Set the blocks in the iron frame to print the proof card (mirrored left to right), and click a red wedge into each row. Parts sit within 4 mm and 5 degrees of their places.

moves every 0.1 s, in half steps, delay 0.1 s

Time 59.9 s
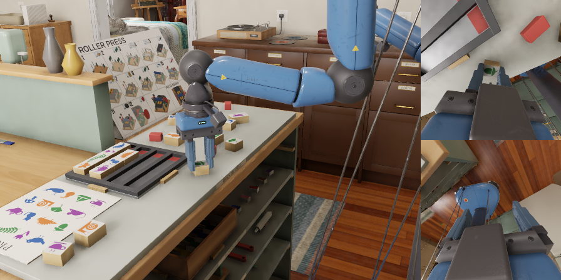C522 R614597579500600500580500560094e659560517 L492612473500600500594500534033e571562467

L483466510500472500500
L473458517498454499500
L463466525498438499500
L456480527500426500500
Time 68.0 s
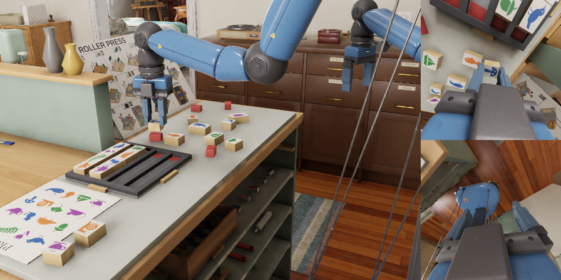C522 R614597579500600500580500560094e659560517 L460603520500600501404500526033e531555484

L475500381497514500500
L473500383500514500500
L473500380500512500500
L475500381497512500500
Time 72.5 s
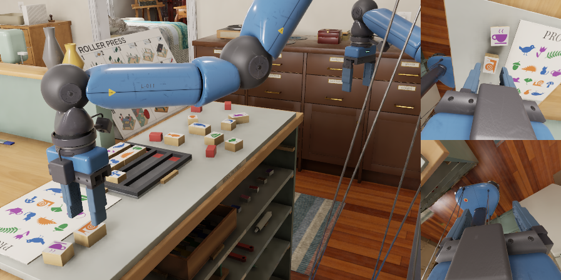C522 R614597579500600500580500560094e659560517 L444606410500600501412500548045e516546445

hold
L500500500
hold
L502502501
L501512498
L501522498500498500500
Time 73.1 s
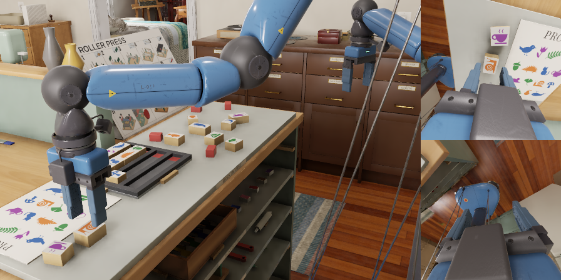C522 R614597579500600500580500560094e659560517 L444606410500600500412500548045e516546445

L500528500
L500528500500500500479
L500516500
hold
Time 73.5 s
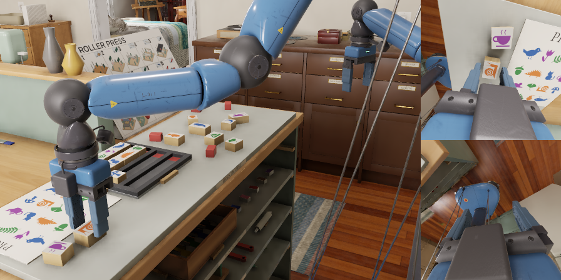C522 R614597579500600500580500560094e659560517 L445612410500600501412500547045e516546445

hold
hold
hold
hold
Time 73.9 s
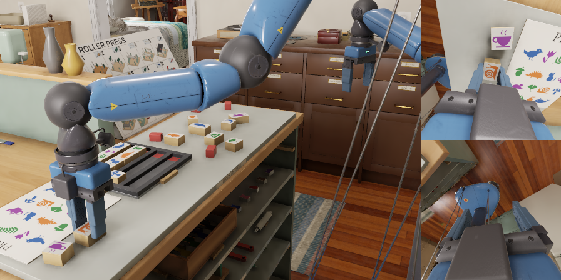C522 R614597579500600500580500560094e659560517 L445613410500600500412500547033e516546445

L500490503500504500500
L501478508500512500500
L503464520500530500500
L504456532500548500500
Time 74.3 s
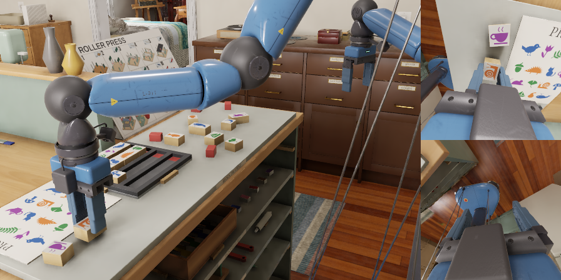C522 R614597579500600500580500560094e659560517 L445610411500600500415500553033e516547445

L506466543500564500500
L506482551500576500500
L505492555500580500500
L506498553500580500500
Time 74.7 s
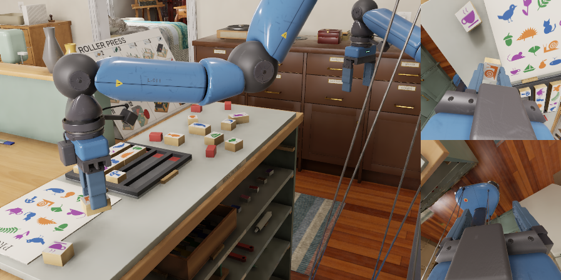C522 R614597579500600500580500560094e659560517 L446603423500600500460500592033e520550451

L506500553500582500500
L506500553500582500500
L506500553500582500500
L506498553500582500500
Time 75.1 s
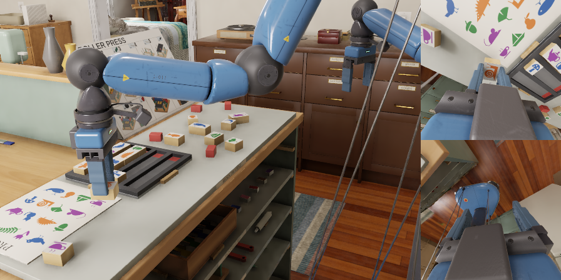C522 R614597579500600500580500560094e659560517 L447603433500600500514500599033e523552455

L508498555500582500500
L508500555500582500500
L506500553500580500500
L506500553500580500500
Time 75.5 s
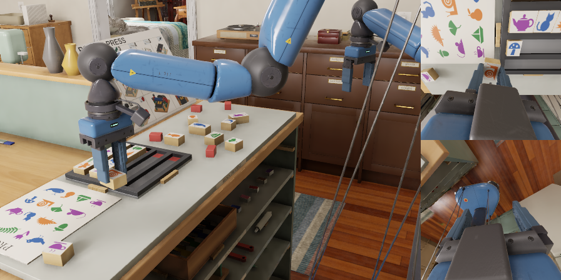C522 R614597579500600500580500560094e659560517 L449603445500600500569501572033e526554460

L505500555500582500500
L505500555500582500500
L506500553501582498500
L506500553501582498500
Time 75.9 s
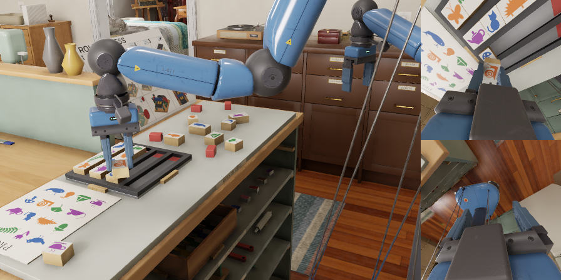C522 R614597579500600500580500560094e659560517 L450603457500600500598500517033e528556464

L506498551500576500500
L505498545502570501500
L506500533502552501500
L504502522500534500500
